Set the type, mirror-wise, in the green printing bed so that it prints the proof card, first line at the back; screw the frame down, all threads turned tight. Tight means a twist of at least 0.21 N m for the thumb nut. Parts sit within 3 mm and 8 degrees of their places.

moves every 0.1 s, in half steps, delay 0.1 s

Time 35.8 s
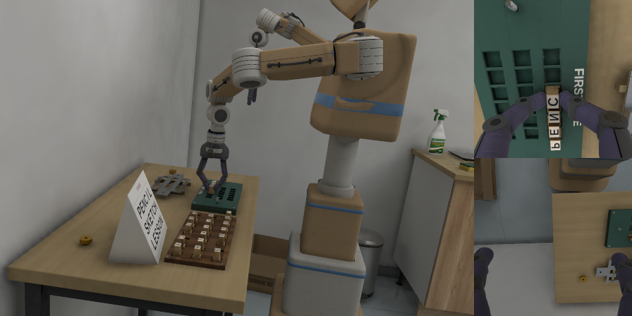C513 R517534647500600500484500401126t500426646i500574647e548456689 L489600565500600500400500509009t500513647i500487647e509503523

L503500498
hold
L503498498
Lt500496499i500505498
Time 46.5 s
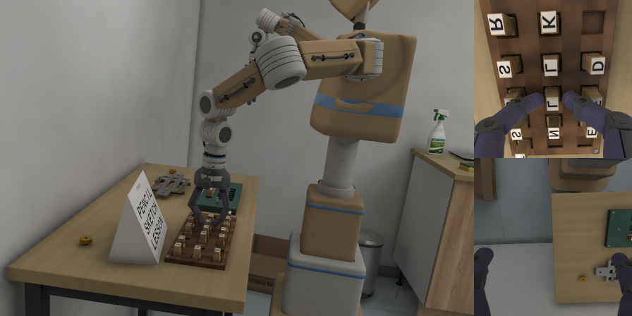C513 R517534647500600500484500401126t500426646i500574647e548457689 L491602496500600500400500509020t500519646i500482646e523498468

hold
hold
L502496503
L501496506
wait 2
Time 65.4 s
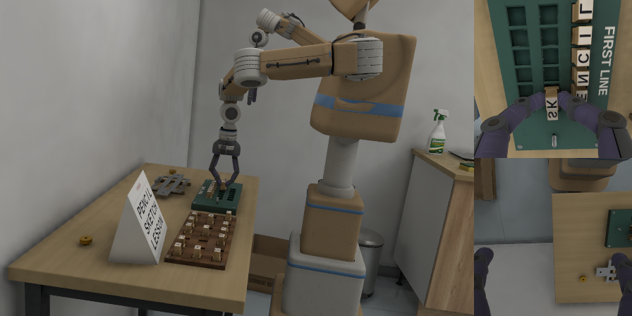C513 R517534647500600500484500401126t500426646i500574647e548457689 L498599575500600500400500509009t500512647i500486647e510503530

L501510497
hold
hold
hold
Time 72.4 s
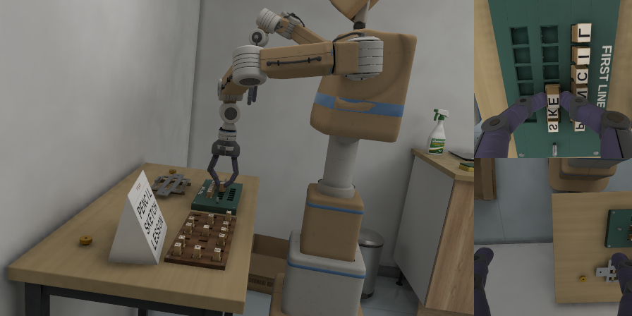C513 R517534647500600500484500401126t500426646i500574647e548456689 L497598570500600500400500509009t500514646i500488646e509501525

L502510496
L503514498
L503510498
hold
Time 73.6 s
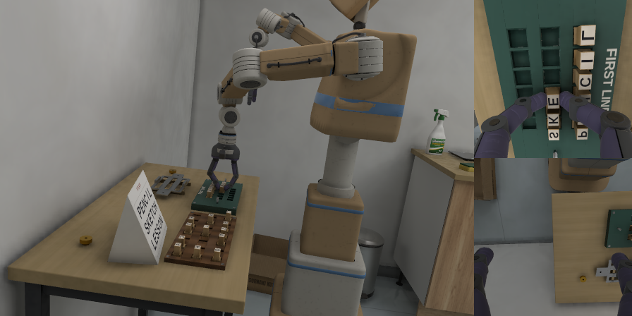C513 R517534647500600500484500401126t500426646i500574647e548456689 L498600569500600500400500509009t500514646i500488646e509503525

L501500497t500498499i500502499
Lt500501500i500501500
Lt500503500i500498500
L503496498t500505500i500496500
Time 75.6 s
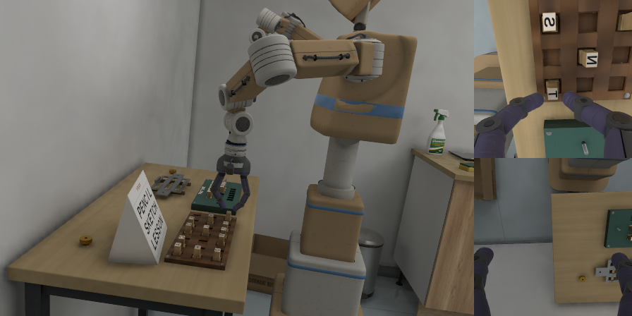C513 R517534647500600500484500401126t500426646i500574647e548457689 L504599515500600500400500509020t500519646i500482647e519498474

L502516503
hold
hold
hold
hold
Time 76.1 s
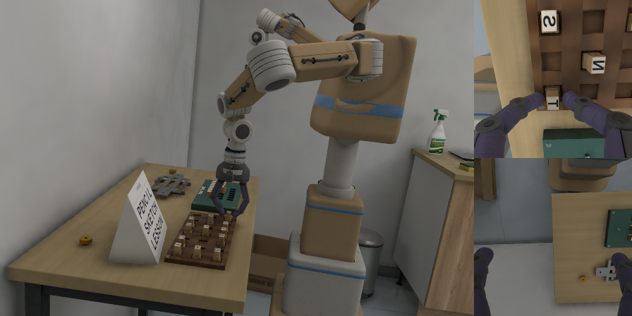C513 R517534647500600500484500401126t500426646i500574647e548457689 L504602515500600500400500509020t500519646i500482647e519500475

hold
hold
L502496503
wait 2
L503498501
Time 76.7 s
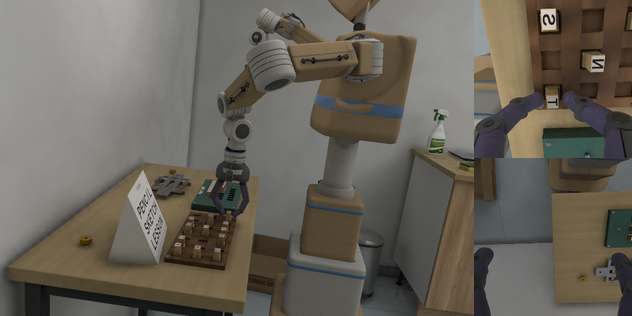C513 R517534647500600500484500401126t500426646i500574647e548457689 L504602516500600500400500509020t500519646i500482647e519500475

hold
Lt500496500i500505500
L503498501
Lt500496500i500505500
L501500502t500496500i500505500
Lt500496500i500505500
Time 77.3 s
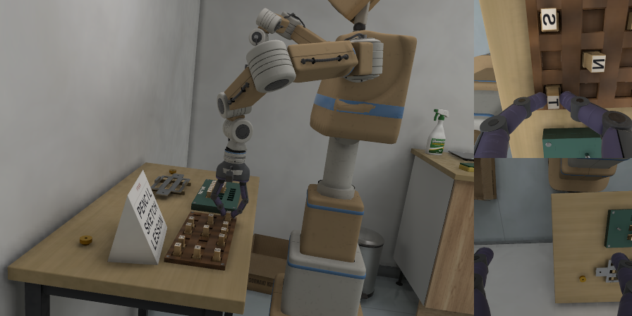C513 R517534647500600500484500401126t500426646i500574647e548457689 L504602516500600500400500509011t500514646i500487647e519500475

L503500501t500499500i500502499
L503486501t500498499i500505498
L503462501i500505497
L500440519t500495499i500507498e491464508
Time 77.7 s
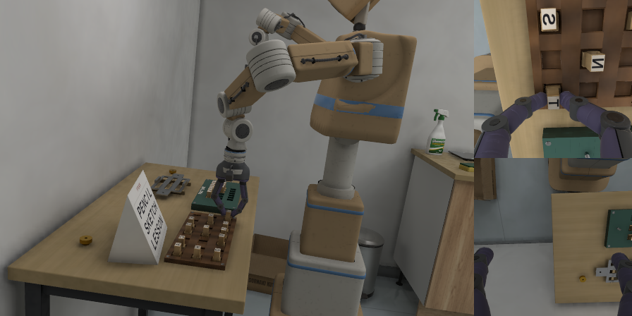C513 R517534647500600500484500401126t500426646i500574647e548457689 L504599516500600500400500509010t500514646i500488647e519498474

L494432552e473460540
L489446591
L485472619
L483490634
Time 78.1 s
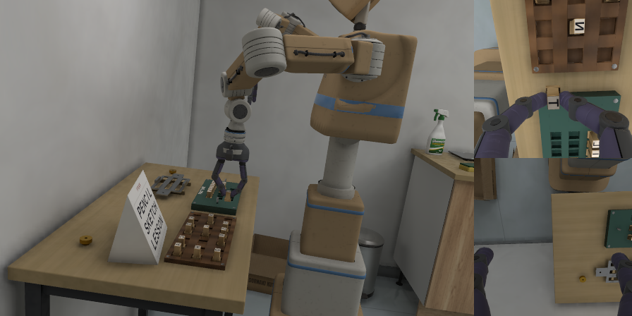C513 R517534647500600500484500401126t500426646i500574647e548457689 L501589532500600500400500509009t500513647i500488647e512493487

L484498636
L486506628
L486518616
L491532582
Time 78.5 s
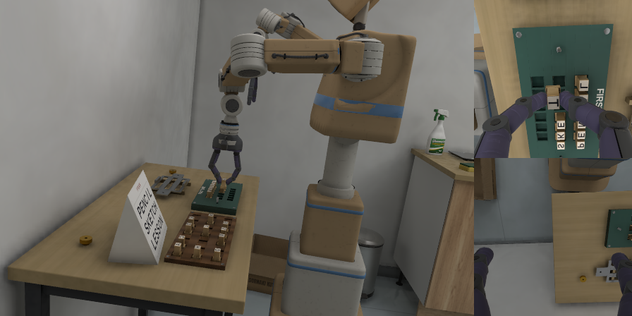C513 R517534647500600500484500401126t500426646i500574647e548457689 L498591558501600499400501509009t500514647i500488647e507496513

L495538543
L500534512
hold
hold
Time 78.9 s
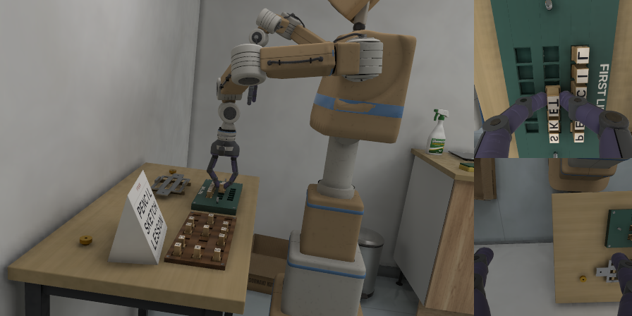C513 R517534647500600500484500401126t500426646i500574647e548457689 L497598564500600499400500509009t500514647i500488647e508501519

hold
hold
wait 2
L502498496
hold
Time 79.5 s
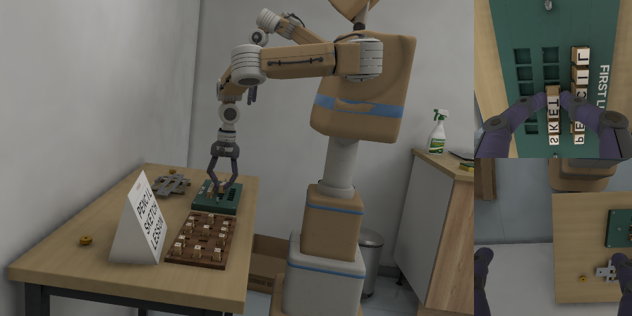C513 R517534647500600500484500401126t500426646i500574647e548457689 L497597564500600500400500509009t500514647i500488647e508501519

L502498496
hold
hold
L503500498
L504504500
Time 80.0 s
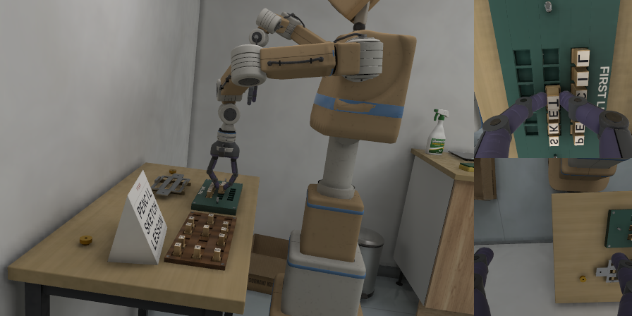C513 R517534647500600500484500401126t500426646i500574647e548457689 L497598564500600500400500509009t500514647i500488647e508501519

L503510498
L503514498
L503512498
hold
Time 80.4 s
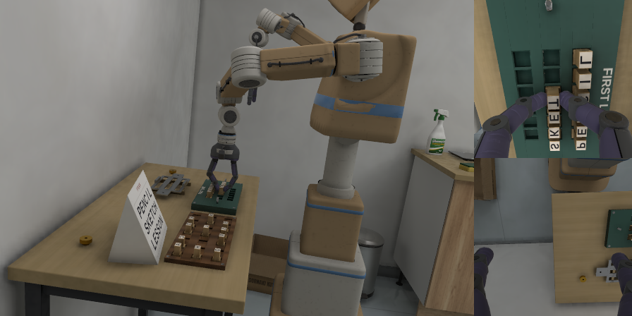C513 R517534647500600500484500401126t500426646i500574647e548457689 L497600564500600500400500509009t500514647i500488647e508503519

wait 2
Lt500498499i500503499
Lt500499500i500501500
Lt500502500i500498500
Lt500504500i500496500
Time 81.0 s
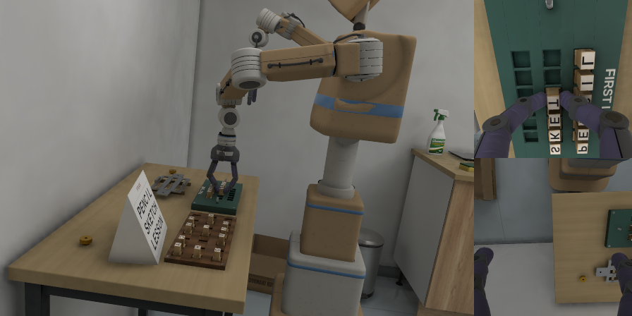C513 R517534647500600500484500401126t500426646i500574647e548457689 L497601564500600500400500509011t500514647i500487647e508503519

L503494498t500506499i500494499
L503488498
L501466495t500502500i500497500
L499446482i500499500e493460481
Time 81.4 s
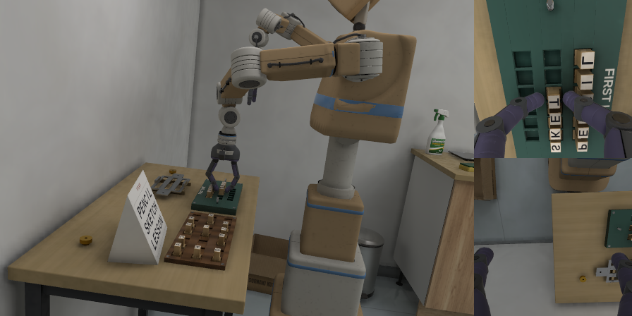C513 R517534647500600500484500401126t500426646i500574647e548457689 L497598563500600500400500509021t500520646i500482647e508501518

L489450439t500499500
L479468391
L475486361
L472492353
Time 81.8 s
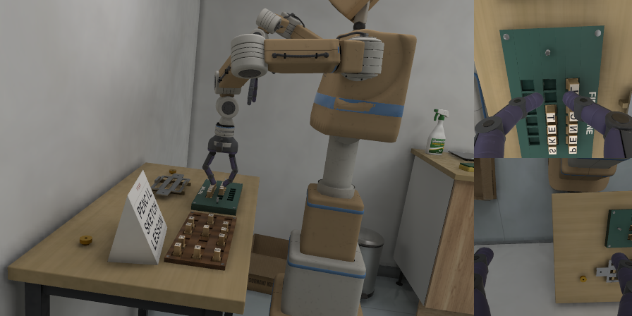C513 R517534647500600500484500401126t500426646i500574647e548456689 L493591545500600500400500509021t500519646i500482647e508495501

L472498353
L472498356
L471496354
L472496356e535488430
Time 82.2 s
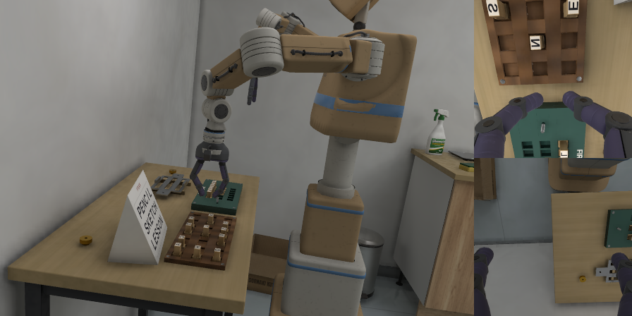C513 R517534647500600500484500401126t500426646i500574647e548457689 L487591515500600500400500509020t500519646i500482647e516492479

L471498354e535490442
L472498356e533494454
L472496356e524498467
L473502362e516506484
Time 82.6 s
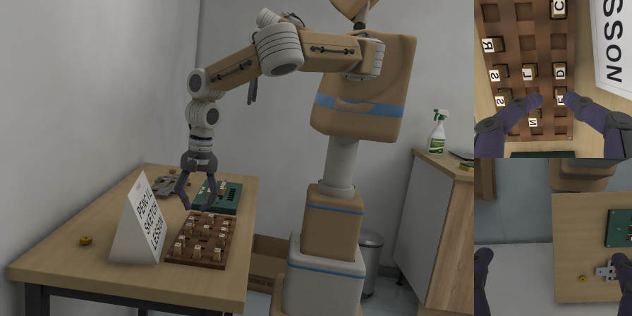C513 R517534647500600500484500401126t500426646i500574647e548456689 L481591484501600500400501508020t500519646i500482647e523491468

L479524396e499522503
L489546434e488536519
L496550470e486538523
L500538493
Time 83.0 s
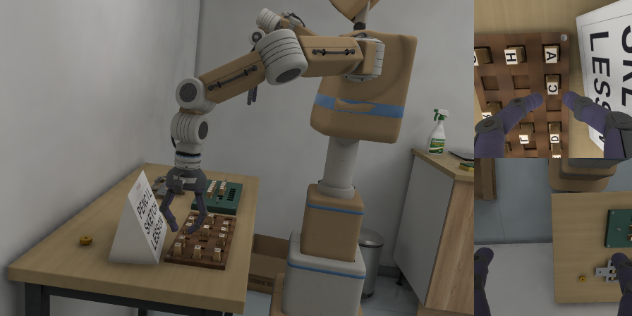C513 R517534647500600500484500401126t500426646i500574647e548457689 L477599468501600500400501509020t500519646i500482647e522496469

L504518502
L505504504
hold
hold
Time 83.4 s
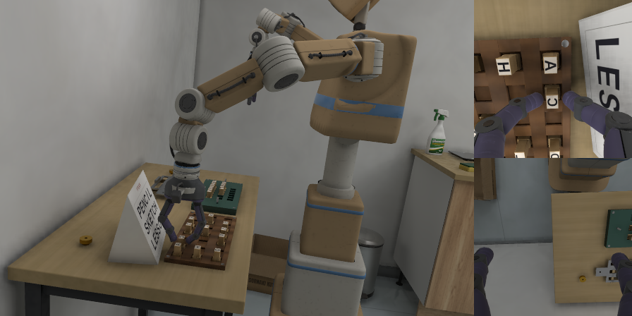C513 R517534647500600500484500401126t500426646i500574647e548457689 L477602468500600500400500509020t500519646i500482647e522498470

hold
hold
L502496503
L503496505
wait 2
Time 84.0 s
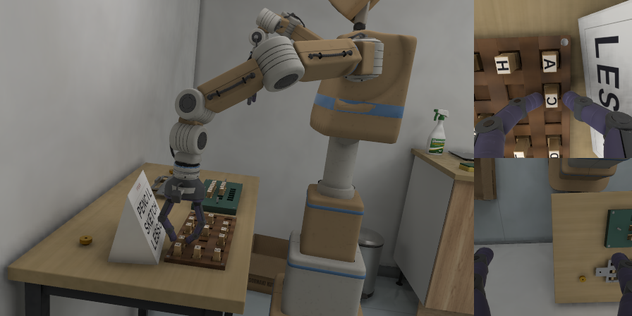C513 R517534647500600500484500401126t500426646i500574647e548457689 L477602469500600500400500509020t500519646i500482647e522498470

L504494502
hold
Lt500495500i500505500
L503498501
L503498498t500495500i500505500
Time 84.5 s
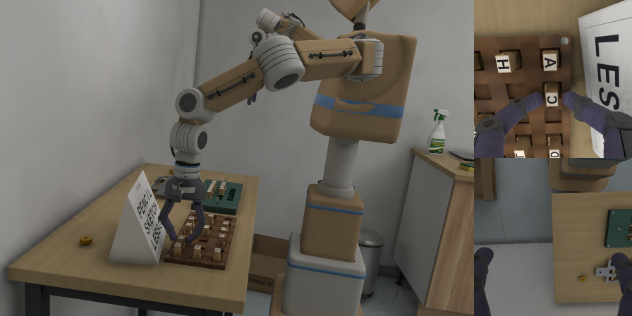C513 R517534647500600500484500401126t500426646i500574647e548457689 L477602469500600500400500509017t500517646i500483647e522498470

Lt500495500i500505500
Lt500495500i500505500
Lt500498499i500504499
L504488502t500497498i500506497
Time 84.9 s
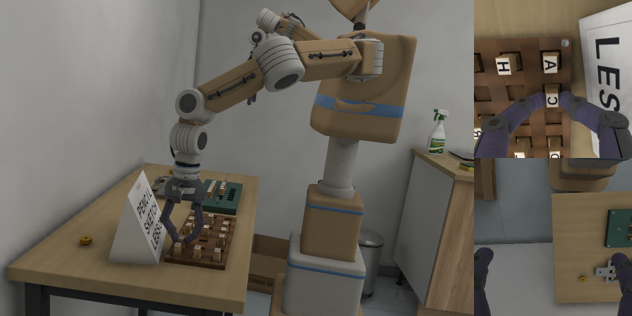C513 R517534647500600500484500401126t500426646i500574647e548457689 L477602468500600500400500509010t500513647i500486648e522498470

L504466502
L507444515t500494498i500507497e510478485
L513432548e510468485
L521442585
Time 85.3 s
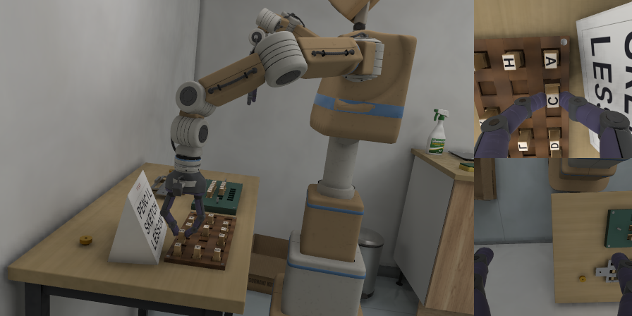C513 R517534647500600500484500401126t500426646i500574647e548457689 L478595470500600500400500509009t500513646i500487647e525493466

L526464617
L532486635
L532496639
L533498636
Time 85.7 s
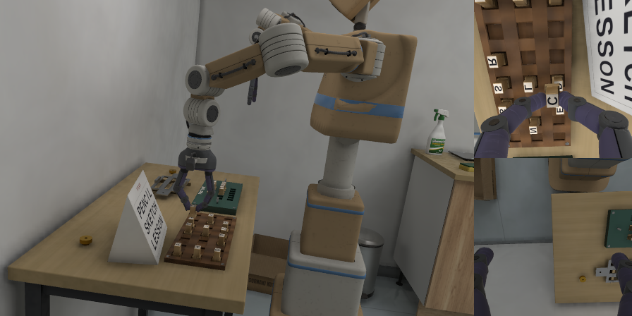C513 R517534647500600500484500401126t500426646i500574647e548457689 L483589494499600499400499509009t500512646i500487647e521492470

L533498636
L533496636e453504582
L533496636e455498592
L532496639e458502605
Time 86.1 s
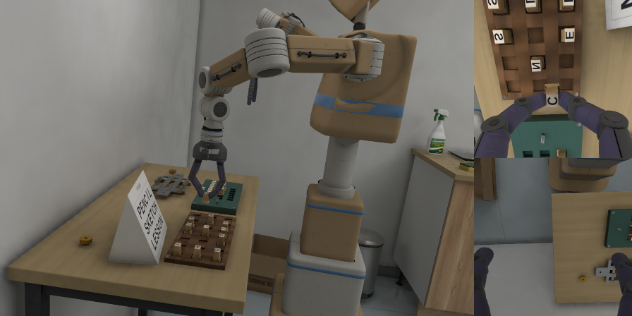C513 R517534647500600500484500401126t500426646i500574647e548457689 L489589522500600499400500509009t500512646i500487647e513492485

L530498636
L529504630
L528516616
L524528591
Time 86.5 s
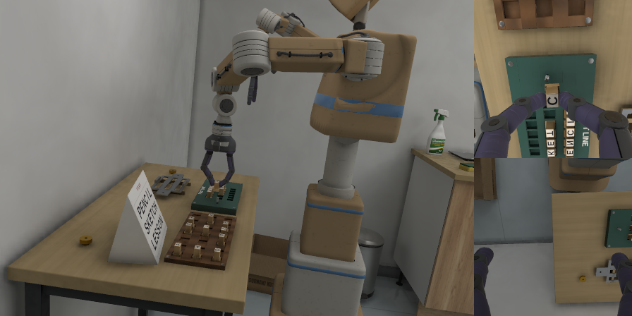C513 R517534647500600500484500401126t500426646i500574647e548456689 L495590549500600499400500509009t500512646i500487647e507496507

L514536550
L506534517
L502520499
hold
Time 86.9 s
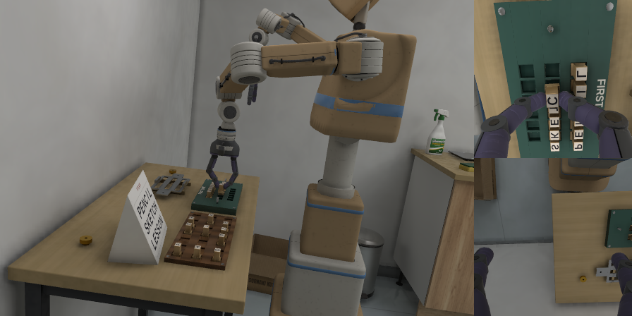C513 R517534647500600500484500401126t500426646i500574647e548457689 L497597559500600499400500509009t500512646i500487647e508501514

hold
hold
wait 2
L502498496
L501498495
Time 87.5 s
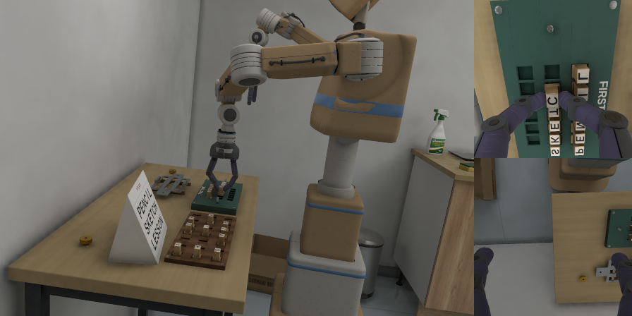C513 R517534647500600500484500401126t500426646i500574647e548457689 L497597559500600500400500509009t500512646i500487647e508501514

hold
hold
hold
L501500502
L502504503
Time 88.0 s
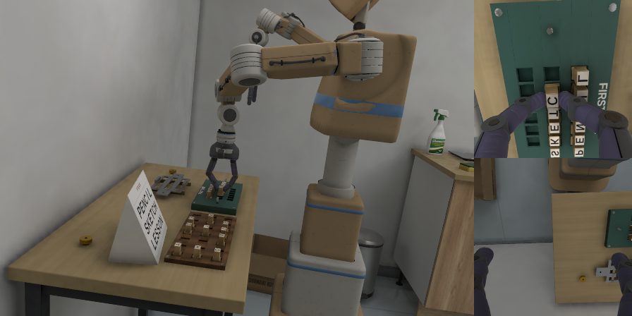C513 R517534647500600500484500401126t500426646i500574647e548457689 L497597558500600500400500509009t500512646i500487647e508501514

L504510502
L503514501
L502510499
hold
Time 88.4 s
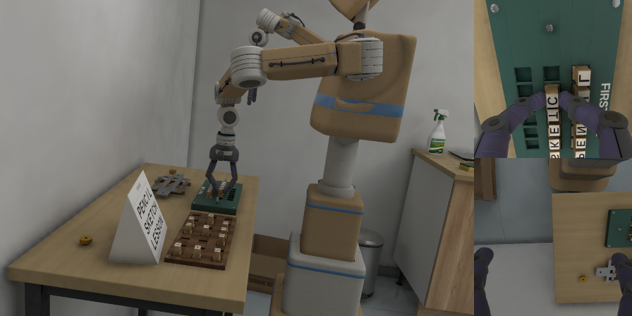C513 R517534647500600500484500401126t500426646i500574647e548457689 L497600559500600500400500509009t500512646i500487647e508503515

hold
hold
L502498499t500498499i500503499
L502500499t500500499i500501500
Lt500502500i500498500
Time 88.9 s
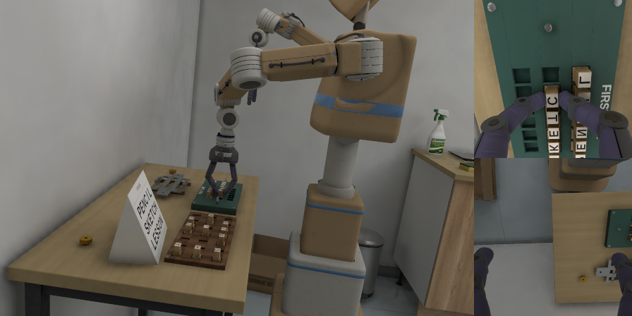C513 R517534647500600500484500401126t500426646i500574647e548457689 L496601559500600500400500509010t500513646i500486647e508503515

L504496500t500504500i500496500
L506492499t500505500i500495499
L505486497i500496500
L501468495i500498500
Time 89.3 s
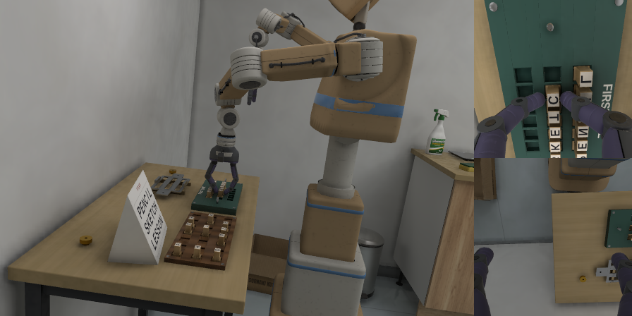C513 R517534647500600500484500401126t500426646i500574647e548457689 L497600559500600500400500509019t500518646i500482646e508502514

L501452486
L499454447
L493466404
L492482374e516474390
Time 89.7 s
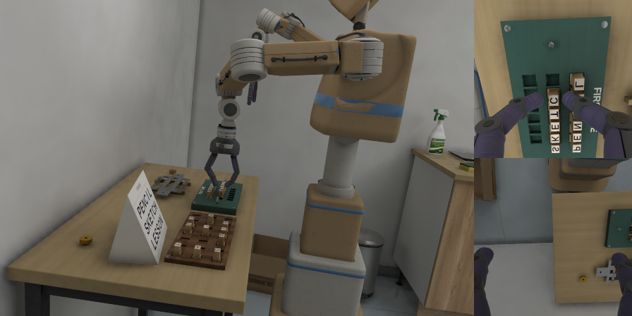C513 R517534647500600500484500401126t500426646i500574647e548457689 L496592549499600500400499509020t500518646i500482647e508497503

L491492361
L490496359
L489498362
L490498363
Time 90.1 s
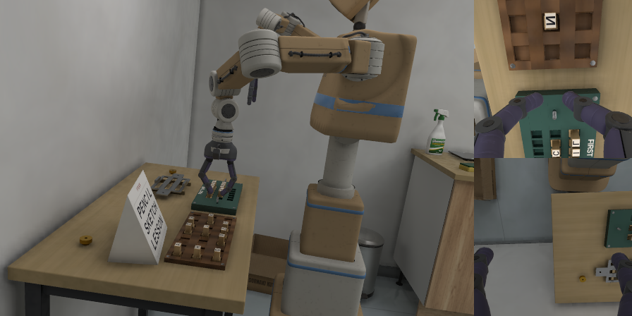C513 R517534647500600500484500401126t500426646i500574647e548457689 L493591521500600500400500509020t500518646i500482647e515493480

L490498363
L490498363
L490496363
L489496365e542492454
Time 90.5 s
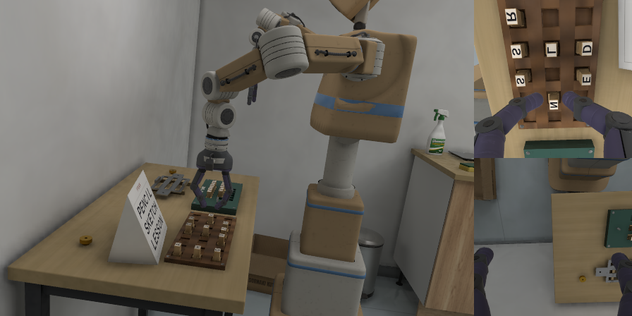C513 R517534647500600500484500401126t500426646i500574647e548457689 L491591492500600500400500509020t500518646i500482647e527492464

L489498365e533492466
L489500369e526496477
L491504372
L495526407
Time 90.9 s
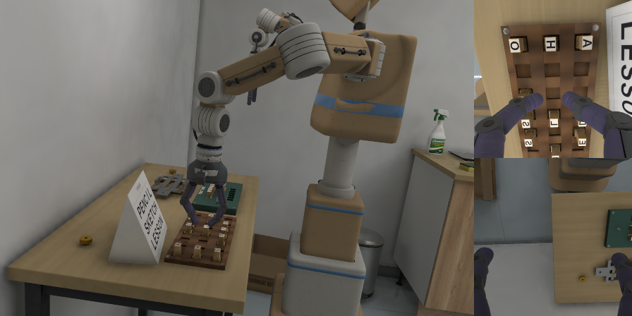C513 R517534647500600500484500401126t500426646i500574647e548457689 L488592464500600500400500509020t500518646i500482647e533491457

L499546447
L499548479
L501534497
L502516503
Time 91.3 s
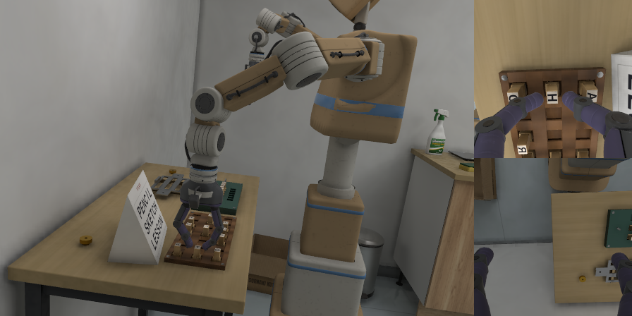C513 R517534647500600500484500401126t500426646i500574647e548457689 L488601457501600500400501509020t500518646i500482647e531496460

hold
hold
L504496502
Lt500495500i500505500
hold
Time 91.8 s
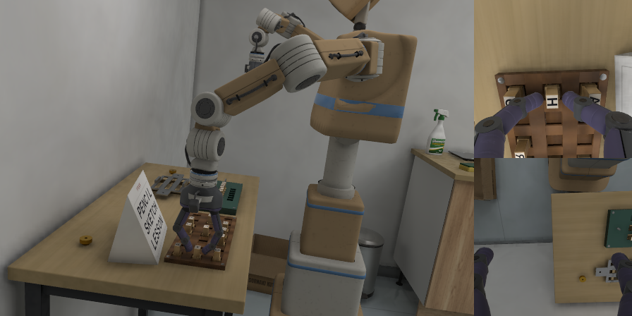C513 R517534647500600500484500401126t500426646i500574647e548457689 L488602457500600500400500509019t500518646i500482647e531497460

Lt500495500i500505500
Lt500495500i500505500
L503496501t500495500i500505500
Lt500498499i500505498
Lt500498498i500506497
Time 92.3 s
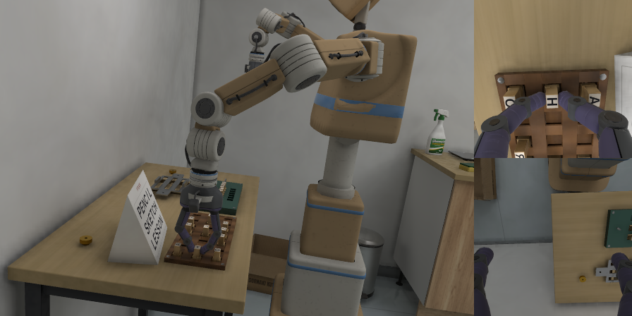C513 R517534647500600500484500401126t500426646i500574647e548457689 L488602457500600500400500509009t500512647i500486648e531497460

L504498502
L504498502i500504498
hold
L503494501
